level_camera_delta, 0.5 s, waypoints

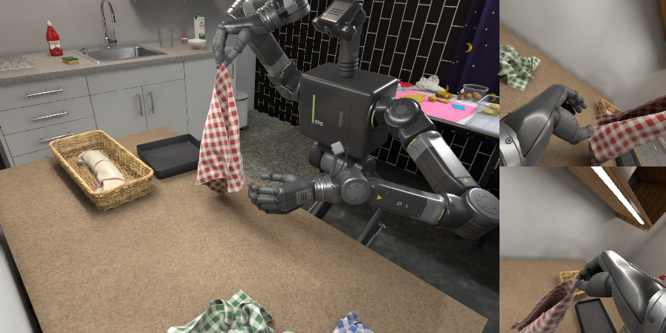R -61 175 803, -36 91 -20, -93 -37 -3, 0, tips 16 43 125, 21 54 126, 5 45 124, -12 47 121, -28 49 110. L 37 426 666, -76 16 63, 63 -9 77, 35, tips 15 -21 124, 21 -71 125, 4 -70 125, -12 -71 122, -28 -74 109. Base. Camera 603, 2 50 87, 100 -4 0

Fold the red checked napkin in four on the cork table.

R500500500t500517493i499489496m500498499r500500500l500500500 L460501498498522499494t500495500i500503500m500503500r500501500l500502500 B500500500
